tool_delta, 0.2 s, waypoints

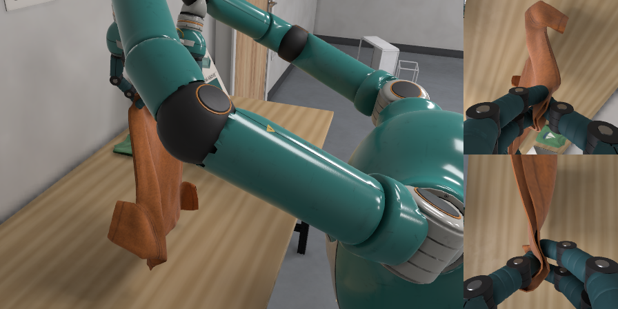R -109 369 940, -14 92 -37, -96 -3 27, 0, tips 0 -6 146, 12 5 147, -12 2 147. L -157 296 738, -3 98 21, -100 -3 -1, 0, tips 0 5 146, 12 -1 146, -12 -6 148. Base. Camera 1548, 2 48 87, 100 -3 0

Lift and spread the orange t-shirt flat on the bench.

R504500477501490501500t500532478i500475485m500475484 L501504501503502512500t500468477i500525485m500528483 B500500500
